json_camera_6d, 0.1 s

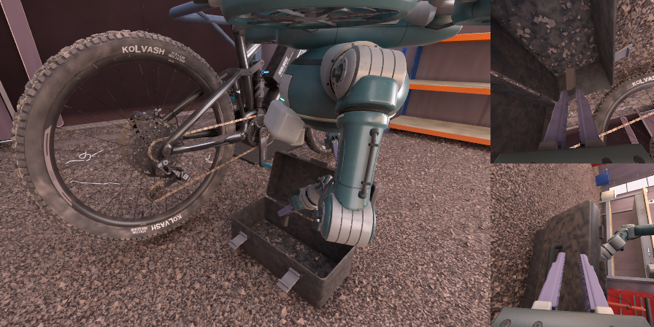R 360 -3 917, -15 73 -67, -36 -67 -65, 24. L 132 167 810, -38 44 81, -89 6 -45, 13. Camera 675, -1 -91 -41
{"right": {"position": [0.360, -0.003, 0.917], "rotation": [0.920, -0.149, -0.362, -0.364, -0.669, -0.648], "gripper": 0.024}, "left": {"position": [0.132, 0.167, 0.810], "rotation": [0.247, 0.896, -0.368, -0.890, 0.060, -0.452], "gripper": 0.013}}

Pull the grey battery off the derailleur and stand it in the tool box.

{"right": {"position": [0.361, -0.003, 0.917], "rotation": [0.920, -0.149, -0.363, -0.364, -0.669, -0.648], "gripper": 0.024}, "left": {"position": [0.132, 0.169, 0.811], "rotation": [0.247, 0.896, -0.368, -0.890, 0.059, -0.453], "gripper": 0.000}}
